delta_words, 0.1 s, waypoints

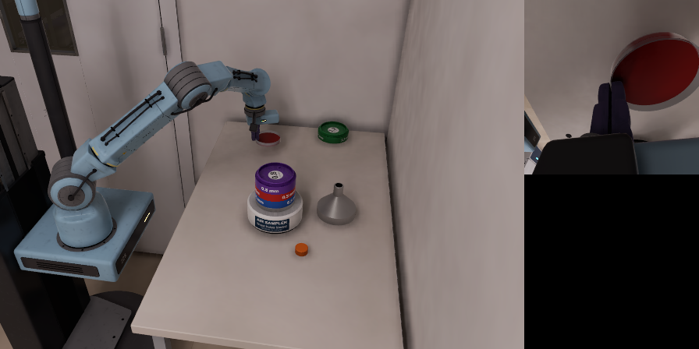R -27 823 1390, 0 100 0, 98 0 19, 1. Base. Camera 890, 0 58 82, 100 0 0

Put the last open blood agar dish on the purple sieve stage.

R right 9 up 27 near 50 tipaway 0 close 1
